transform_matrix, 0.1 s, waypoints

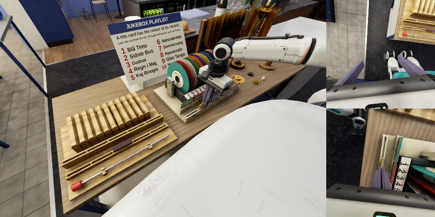R 334 -495 837, 0 0 -100, 100 -10 0, 2. L 270 280 1062, 0 0 -100, 12 -99 0, 128. Base. Head -41 49. Camera 129 -51 1299, 50 -43 -75, -65 -76 0
right matrix: 0.097 0.995 0.002 0.334 0.995 -0.097 0.002 -0.495 0.002 0.001 -1.000 0.837; gripper: 0.002
left matrix: 0.993 0.118 -0.001 0.270 0.118 -0.993 0.002 0.280 -0.001 -0.002 -1.000 1.062; gripper: 0.128
base: 0.000 0.000 0.000
head: -0.709 0.848

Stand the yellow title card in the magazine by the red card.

right matrix: 0.106 0.994 0.002 0.334 0.994 -0.106 0.002 -0.495 0.002 0.002 -1.000 0.837; gripper: 0.013
left matrix: 0.993 0.118 -0.001 0.270 0.118 -0.993 0.002 0.279 -0.001 -0.002 -1.000 1.062
head: -0.709 0.846
